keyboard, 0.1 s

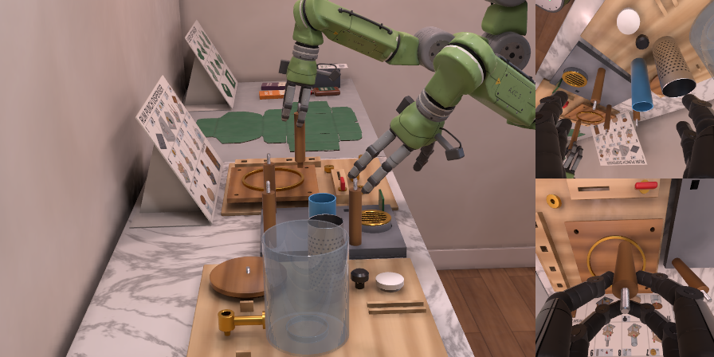R 40 490 1725, -22 98 1, -1 1 -100, 20, tips 18 -17 146, 18 19 146, -18 5 142, -18 -6 142. L 196 455 1252, -40 82 41, -72 0 -70, 126, tips 18 74 146, 18 -74 147, -18 -74 147, -18 74 146. Base. Camera 697, -1 35 94, 100 4 0

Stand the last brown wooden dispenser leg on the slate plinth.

R> d14 f4 s20 x15
